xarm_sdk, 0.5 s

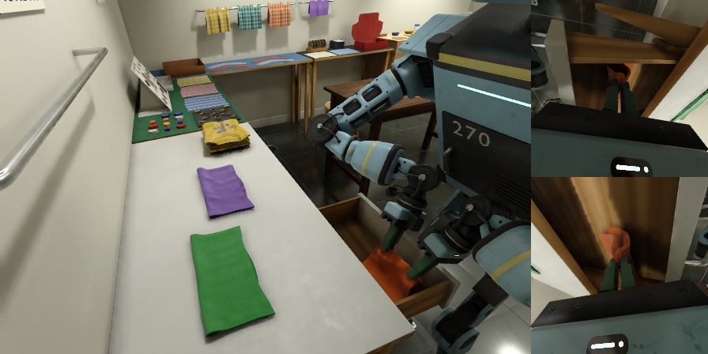R 287 -35 757, 46 15 -87, -88 0 -47, 7. L 284 59 759, 46 -15 -88, 89 1 46, 6. Base. Camera 739 343 1349, -25 -79 -56, -94 33 -5
right.set_servo_cartesian([287.4, -34.6, 756.6, -151.7, 7.9, -86.1])
right.set_gripper_position(51)
left.set_servo_cartesian([284.3, 59.1, 758.8, 152.2, 8.1, 86.4])
left.set_gripper_position(49)
base.move(0.0, 0.0, 0.0)

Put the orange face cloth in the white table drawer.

right.set_servo_cartesian([285.0, -34.5, 753.1, -153.6, 8.1, -86.4])
right.set_gripper_position(33)
left.set_servo_cartesian([281.3, 59.4, 755.0, 153.9, 8.0, 86.7])
left.set_gripper_position(31)
